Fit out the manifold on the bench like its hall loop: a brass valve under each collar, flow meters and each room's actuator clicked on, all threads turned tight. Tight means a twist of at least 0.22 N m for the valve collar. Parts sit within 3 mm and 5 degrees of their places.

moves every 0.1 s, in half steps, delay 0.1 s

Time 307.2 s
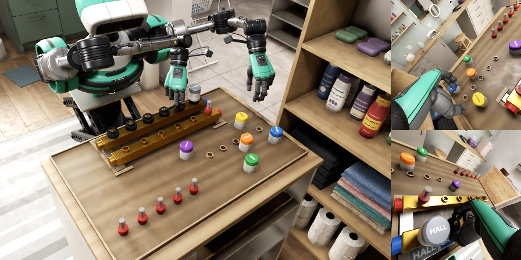C541 R499696506500600501491501400034t514523624i524572626m506573626r490540558l479540553e435635478 L563675497500600500470500595048t515484624i524422625m506422625r490460566l479461559e542657599

R497502503498436500500t500498500i500502500m500502500e464486468
R498502502498416500500t500497500i500502500m500502500
R498500500500404500500t500495500i500504500m500504500r500500502l500500502
R498502500500400500500t501495500l501498503e433508432
R497502497500400500500l501498503
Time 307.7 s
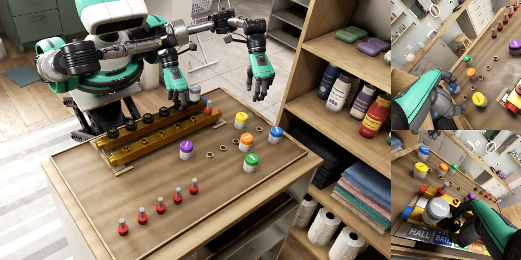C541 R498696506500600500552500415043t514519624i524577626m506577626r491540560l478540555e427635469 L563675498500600500470500595048t515484624i524422625m506422625r490460566l479461559e542657599

R496502499500400500500r500500502l501499503
R497502497500404500500t500507500i500494499m501494499r500500505l500500503e434538439
R497504497500414500500t500512500i500488499m501488499
R498504498500436500500t500502500i500499500m500499500
R500504500500466500500t501504499i499498500m500498499r499500500l500501500
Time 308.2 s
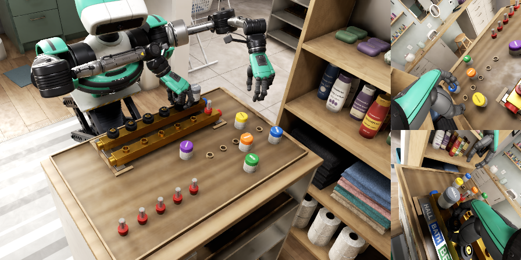C541 R498696506500600500598500479034t515524625i524573625m506573626r491540565l479539559e411642454 L562675497500600500470500595048t515484624i524422625m506422625r490460566l479461559e542657599

R500502502500500500500t501509498i499496499m500496498r500500497l500501498
R500502502500536500500r500500497l501500497
R500502502502566500500t501510498i500493499m500493499r500500497l501500497e533458536
R502502502502588500500t501510498r500500497
R502500502500598500500t502512497i499492498m500492498r500500497l500500498
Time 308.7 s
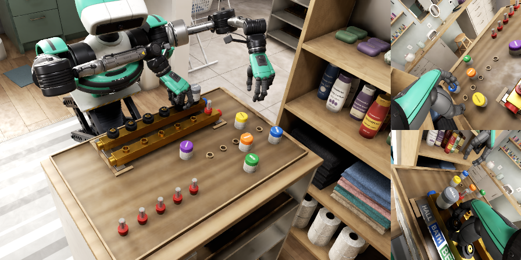C541 R498696506500600500591500459033t515524624i524572625m506573625r490540562l479539556e412642454 L562675497500600500470500595048t515484624i524422625m506422625r490460566l479461559e542657599

R502502502500602500500t502514497m500492498r500500497l500500498e568462572
R502502502500602500500t503515496i498492498m500491497r500500497l500501498
R502500502500602500500l500501498
R502500502500596502500i499492499r500501498l500501498e559492568
R502500500500586502500l500501498
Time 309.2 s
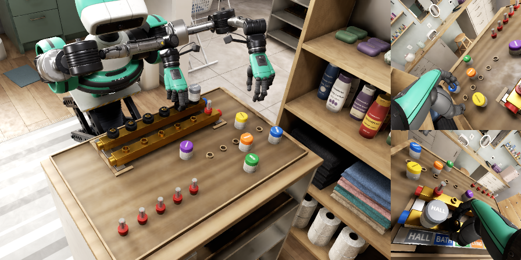C541 R498696506500600501528500404032t515525624i524572625m506573625r490540558l479540553e428635470 L562675497500600500470500595048t515484624i524422625m506422625r490460566l479461559e542657599

R500500500500564502500t501508498i499496499m500495499l500500499
R500502500500536500500t500501500i499500500m500499500r500499501l500500501
Rt500499500i500501500m500501500
Rt500499500i500502500m500502500
Rt501498500i500502500m500502500
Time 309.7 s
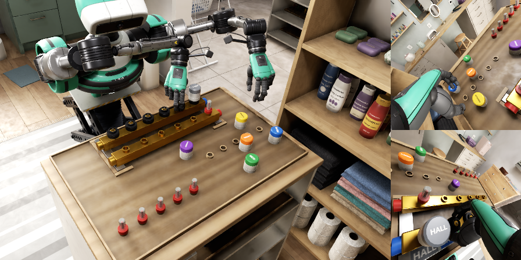C541 R499696506500600500490500400036t514523624i524573625m506574625r491540558l478541553e436636478 L562675497500600500470500595048t515484624i524422625m506422625r490460566l479461559e542657599

Rt501498500i500503500m500503500
Rt501494500i500504500m500504500r500500502l500500502
Rm500502500r500500503
Ri500501500r500500503l501498503
R500502502500490500500l501498503
R500502502500466500500r499501504l500499504
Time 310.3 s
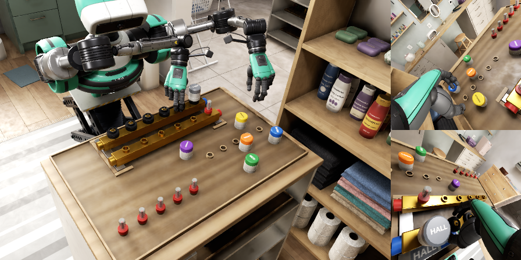C541 R499696506500600500490500400046t515517624i524578625m507578625r491539561l478540555e436636478 L562675497500600500470500595048t515484624i524422625m506422625r490460566l479461559e542657599

R498500502500438500500e464486468
R496500499500416500500r500501503l500500502
R496500499498404500500i500501500r500500502
R498502500500400500500e434506435
R498502500500400500500
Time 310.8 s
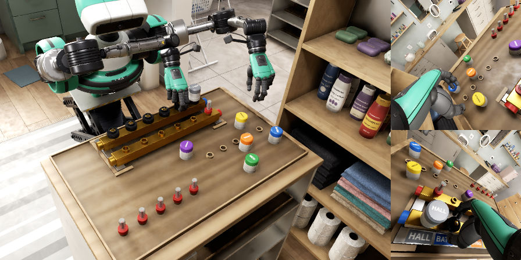C541 R498696506499600500543500410046t515516624i524577625m507578625r490540565l478539559e427635469 L562675497500600500470500595048t515484624i524422625m506422625r490460566l479461559e542657599

R496502499500400500500
R496502499500404498500t500504500i500495500m500495500e432538436
R497504497500414500500t500510500i500490500m500490500
R498502498500434500500t500508500
R500504500502464500500t500503500i499500500m500499499r500500499
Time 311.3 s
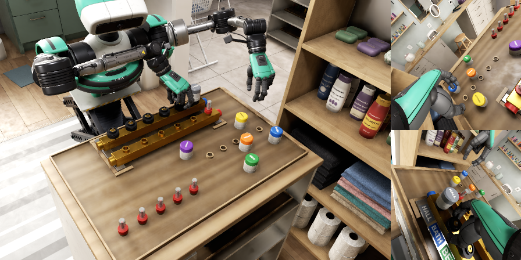C541 R498696506500600499596500471038t515520624i524574625m507574626r490540566l478539559e411642454 L562675497500600500470500595048t515484624i524422625m506422625r490460566l479461559e542657599

R500504502502496500500t501506499i499497499m500497498r500500497l501501498
R499504504502532500500t501514496i499494498m500495497
R499502504500562500500m500494498r500500497l501500497e533458536
R501502504500586500500t502515497i499491499m500491498r500500497l500500498
R502502502500598500500i499490498l500500498
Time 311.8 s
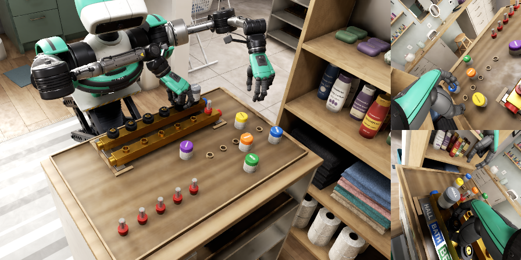C541 R498696506500600500595500467033t514525623i524573625m506573625r490540563l479540557e412642454 L562675497500600500470500595048t515484624i524422625m506422625r490460566l479461559e542657599

R502500502500604500500r500500497l500500498e568460572
R502502502500604500500i499491498l501501498
R502502502500604500500t504515496r500501497l501501498e565480576
R502502502500598500500
R502500502500588500500i499492498r500501498l500500498
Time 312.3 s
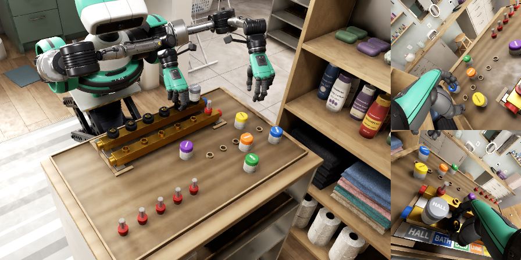C541 R498696506500600500537500407033t514524624i524571625m507572625r490540559l479540554e428635470 L562675497500600500470500595048t515484624i524422625m506422625r490460566l479461559e542657599

R502500502500568502500t502509498i499495499m499495499r500500499l500500499
R502502502500540502500t500502500i500499500m500499500r500500501l500500501
R500502502500506500500t500499500i500501500m500501500
R498502502500470500500t501498500i500502500e480486488
R496502501500438500500t501498500i500502500m500501500
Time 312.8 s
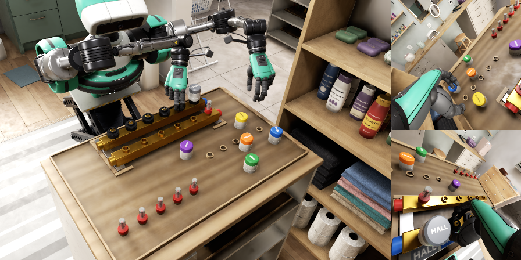C541 R499696506500600500492500400035t513523624i524573625m507574626r490541559l479541553e436636478 L563675497500600500470500595048t515484624i524422625m506422625r490460566l479461559e542657599

R498502502500416500500t500497500i500502500m500502500
R498502502500404500500t500494500i500504500m500505499r500500502l500500501e440500436
R498502500500400500500t501495500r500500503l500500503
R497500497500400500500i499502500m500502500r500500504e429516431
R497502497500400500500m500499500r499501503
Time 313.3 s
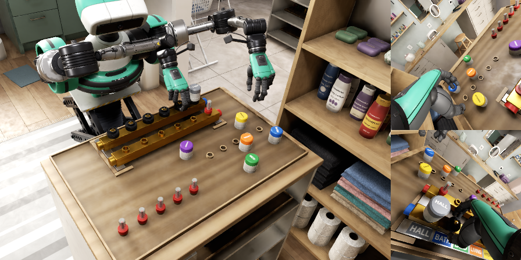C541 R498696506499600500558500419045t514517624i524577625m507579625r490541561l478540555e424636466 L563675497500600500470500595048t515484624i524422625m506422625r490460566l479461559e542657599

R497502497500404500500t501505500i500495500m500496500r500500504l500499504
R498504498500414500500t501511500i500489500m500491500e444540449
R498502498500434498500t500511500i500488500m500488500r500499502
R498502500500462498500t500501500i499500500m499500500
R498502502502496500500t500504499i499499499m500499499r500500498l501500498
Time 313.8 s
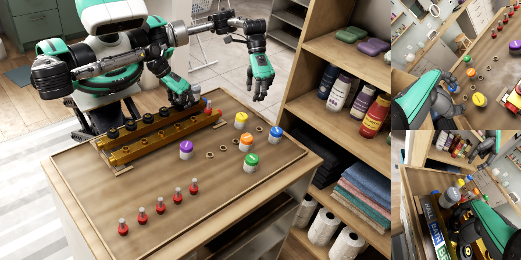C541 R498696506500600499598500481034t516523624i524572626m507573626r490540566l478539560e410644452 L562676497500600500470500595048t515484624i524422625m506422625r490460566l479461559e542658599

R499504504502534502500t500512497i499495498m500497498r500500497
R502502502500564500500t500513497i499493498m500494498r500500497l501500497e535458536
R502502502500584500500t501515496i499490498m500490497r500500497l501500497
R502500500500596500500r500500497e560450564
R502502500500602500500t504514497r500500497l500500498
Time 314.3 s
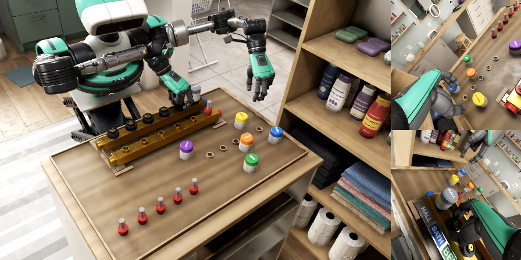C541 R498696506500600500588500453032t513525624i524571625m506574625r490540563l479540557e415640457 L562675497500600500470500595048t515484624i524422625m506422625r490460566l479461559e542657599

R500500500500602500500t506514497r500500497l500500498
R500500500500602500500t507515497l500500498e562482571
R498500500500598500500t508515497r500501497l500501498
R498502500500588500500
R498502500500568500500t503509498i499496499m499494498r500500499l500500499
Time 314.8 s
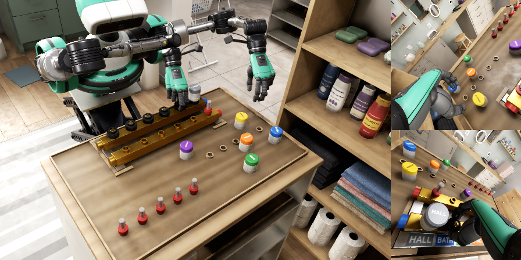C541 R499696506500600500521500402032t514525624i524570625m507574625r490540558l479540553e431634473 L563675497500600500470500595048t515484624i524422625m506422625r490460566l479461559e542657599

R498502500500538502500t501502500i499499500m500499500r500499501l500499501
R498502502500516502500t499499500i500501500m500501500
Rt499499500m500502500r500500501
Rt500498500i500502500m500502500
Rt500498500i500502500m500503500
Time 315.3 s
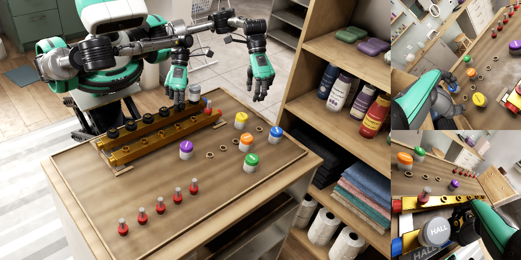C541 R499696506500600499489499401036t514523624i525573625m507575625r491540559l478539554e436636479 L562675497500600500470500595048t515484624i524422625m506422625r490460566l479461559e542657599

Rt500494500i499505500m500505500r500500502l501500502
Rm500503500l501500504
Rt501495500m499500500r499501504
R500502500500492500500r499501504l500500504
R498502500500470498500l500500502
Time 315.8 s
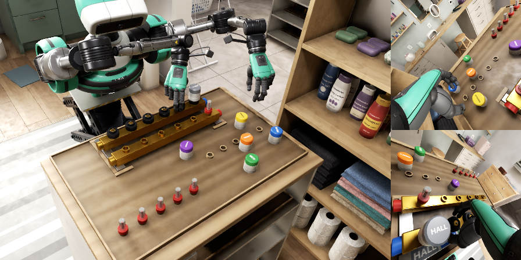C541 R499696506500600500489500401047t514517624i524578625m507579625r490540562l479539557e436636479 L562675497500600500470500595048t515484624i524422625m506422625r490460566l479461559e542657599

R498502500502448498500r500500502l500500502e468486470
R498502500500428500500r500500502
R498502502500420500500t500504500i500496500m500496500
R498502502500424500500t500510500i500490500m500491500
R498502500500440500500t500512500i500488500m500488500e457500460
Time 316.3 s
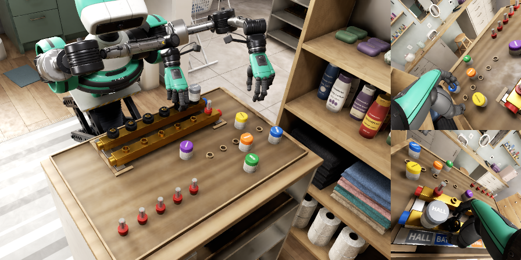C541 R499696506500600500541500409043t515518624i524576625m506576625r490541566l479539560e429635471 L562675497500600500470500595048t515484624i524422625m506422625r490460566l479461559e542657599

R498502500500466500500t500505499i500499499m500498499l500500499
R500502502500486500500t501516496i499494498m500494497r500500498l500500498
Rt502530489i498487496m500488494r500500497l501500497
R500502502t502534487i498482495m500484494
Rt502535486i498480494m500481493r500500497l501501497
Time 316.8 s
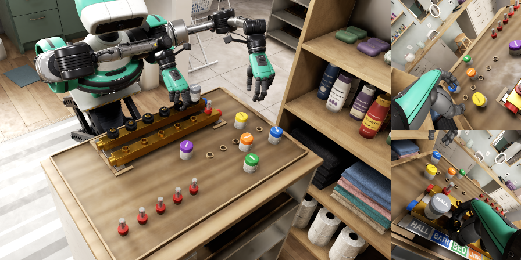C541 R498696506500600500560500420032t517525624i524572625m506572625r490540563l479539557e424635465 L562675497500600500470500595048t515484624i524422625m506422625r490460566l479461559e542657599

R500500500500506500500i498479494m500480493r500500497
R500500500500526500500t501534486l500500498
R500502502500552500500r500500497l500500498
R502502502500574500500t501535486i497481495m499481493l500500498
R500502500500582500500t503527491i497486497m499484495r500501497l500501498e545494555
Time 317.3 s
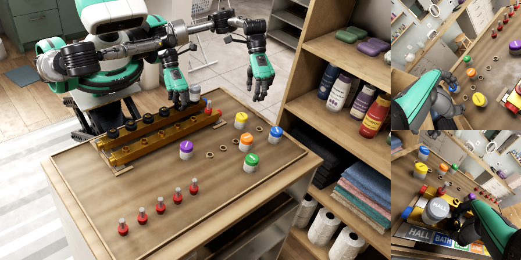C541 R499696506500600500539500408030t513525624i525570625m507572625r490540559l479540554e427635468 L563675497500600500470500595048t515484624i524422625m506422625r490460566l479461559e542657599

R498502500500578500500t508529490m498482494l500501498
R494502499500564500500t512533488i497486496m498479492r500501498l500501498
R492502500500538500500t514535486i497485495m497477491r500501499
Ri496484495
Rt516535486r499501499
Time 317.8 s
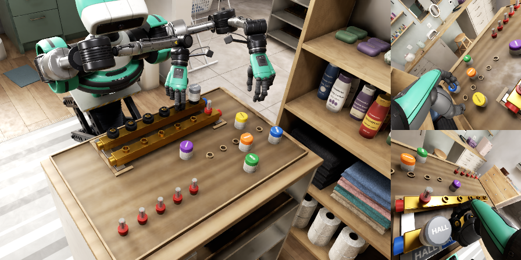C541 R499696506501600500491500400029t507526623i526568625m507573625r490542557l478541551e436636478 L563676497500600500470500595048t515484624i524422625m506422625r490460566l479461559e542657599

Rr499501499
Rt516532487i496485495m499480492
Rt507515496i498493498m500491497
Rt499500500i501500500m501500500r501499500
Rt499499500i500501500m500501500
